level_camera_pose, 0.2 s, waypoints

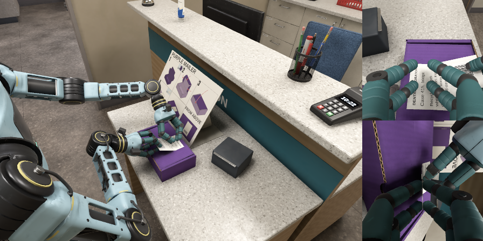R -97 641 609, 76 47 45, 40 -88 24, 0, tips 18 -7 131, 19 7 131, -19 7 131, -19 -7 131. L -26 648 645, 41 64 -66, -86 2 -51, 13, tips 19 15 131, 19 -15 131, -19 -14 131, -19 14 131. Base. Camera 746, 0 65 76, 100 0 0
R476660402576547545540412524000t500500500i500500500m500500500r500500500 L494662411541564434414502449013t500500500i500500500m500500500r500500500 B500500500

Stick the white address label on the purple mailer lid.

R476659403576547545541412524009t500490500i500509500m500510500r500489500 L493664411539564434414500450013m500499500r500502501
